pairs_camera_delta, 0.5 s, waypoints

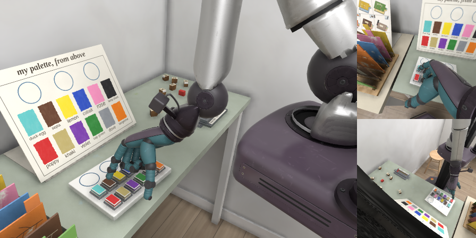R -103 131 554, -28 96 -2, -80 -22 55, 66, tips 15 -8 123, 15 103 124, 6 43 74, -10 40 66, -21 39 59. Base. Camera 496, 6 -86 -50

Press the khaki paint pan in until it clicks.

position x=+8 y=-2 z=-91 rotation rx=+0.4 ry=-0.1 rz=-0.8 grip=+5 thumb thumb_x=+0 thumb_y=-4 thumb_z=-1 index index_x=+0 index_y=+3 index_z=-1 middle middle_x=+0 middle_y=+0 middle_z=+0 ring ring_x=+0 ring_y=+0 ring_z=+0 little little_x=+0 little_y=+0 little_z=+0 | base forward=+0 left=+0 turn_left=+0.0
